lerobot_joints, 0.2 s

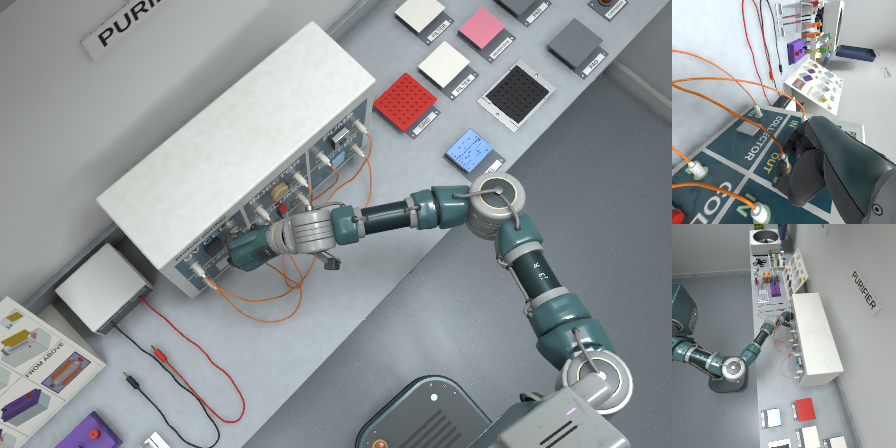R joints 76 24 -84 85 61 -40 -48, 669 76 197, 73 -3 -68, -10 98 -15, 3, tips 19 33 107, 19 57 108, 6 46 62, -10 43 56, -22 42 51. Torso joints 795. Base. Camera 292 161 1483, 20 -19 -96, -65 -76 1
{"j1.pos": 75.6, "j2.pos": 24.1, "j3.pos": -84.2, "j4.pos": 85.0, "j5.pos": 61.1, "j6.pos": -39.7, "j7.pos": -47.6, "grip.pos": 3, "thumb_x.pos": 18.8, "thumb_y.pos": 33.3, "thumb_z.pos": 106.7, "index_x.pos": 18.6, "index_y.pos": 57.2, "index_z.pos": 108.3, "middle_x.pos": 6.2, "middle_y.pos": 45.7, "middle_z.pos": 62.0, "ring_x.pos": -9.9, "ring_y.pos": 43.5, "ring_z.pos": 55.8, "little_x.pos": -21.7, "little_y.pos": 41.6, "little_z.pos": 50.8, "t1.pos": 795.5, "forward.pos": 0.0, "left.pos": 0.0, "turn_left.pos": 0.0}

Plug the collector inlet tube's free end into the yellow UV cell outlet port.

{"j1.pos": 75.6, "j2.pos": 24.0, "j3.pos": -84.2, "j4.pos": 84.7, "j5.pos": 61.3, "j6.pos": -39.6, "j7.pos": -47.8, "grip.pos": 0, "thumb_x.pos": 19.8, "thumb_y.pos": 56.8, "thumb_z.pos": 91.7, "index_x.pos": 23.6, "index_y.pos": 34.7, "index_z.pos": 90.3, "middle_x.pos": 6.3, "middle_y.pos": 45.5, "middle_z.pos": 61.7, "ring_x.pos": -10.0, "ring_y.pos": 43.6, "ring_z.pos": 55.6, "little_x.pos": -21.3, "little_y.pos": 41.5, "little_z.pos": 50.9, "t1.pos": 795.5, "forward.pos": 0.0, "left.pos": 0.0, "turn_left.pos": 0.0}
